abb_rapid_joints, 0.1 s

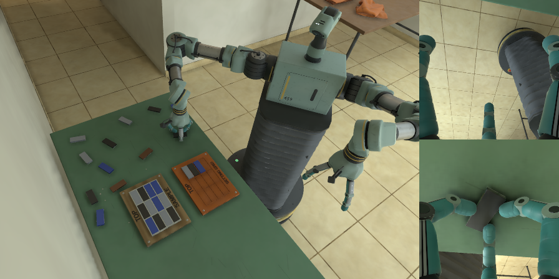R joints 86 97 -101 125 -126 92 -26, 281 -479 802, 0 0 -100, -89 -46 0, 33, tips 0 -27 133, 20 12 132, -20 12 133. L joints 117 24 -98 79 -108 121 -77, 533 129 1077, 0 0 -100, 0 -100 0, 142, tips 0 82 147, 71 -41 147, -71 -41 147. Torso joints 286. Base. Camera 1123 -160 1830, -64 -13 -76, -29 95 8
T_ROB_R: MoveAbsJ [85.7,96.5,-100.9,124.5,-125.6,92.2,-25.8], vmax, fine, tool0;
T_ROB_R: g_MoveTo 32.5;
T_ROB_R: Set_thumb [0.0,-26.8,132.6];
T_ROB_R: Set_index [19.6,11.9,132.4];
T_ROB_R: Set_middle [-19.9,11.9,132.6];
T_ROB_L: MoveAbsJ [117.3,24.2,-98.0,79.2,-107.8,121.0,-76.6], vmax, fine, tool0;
T_ROB_L: g_MoveTo 142.1;
T_ROB_L: Set_thumb [0.0,82.0,146.6];
T_ROB_L: Set_index [71.1,-41.0,146.5];
T_ROB_L: Set_middle [-71.1,-41.1,146.5];
Set_torso [285.8];
Set_base [0.0,0.0,0.0];

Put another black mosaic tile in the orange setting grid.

T_ROB_R: MoveAbsJ [85.8,96.5,-100.8,124.5,-125.6,92.3,-25.9], vmax, fine, tool0;
T_ROB_R: g_MoveTo 16.2;
T_ROB_R: Set_thumb [0.0,-22.5,131.6];
T_ROB_R: Set_index [17.3,9.9,131.1];
T_ROB_R: Set_middle [-16.7,10.0,131.3];
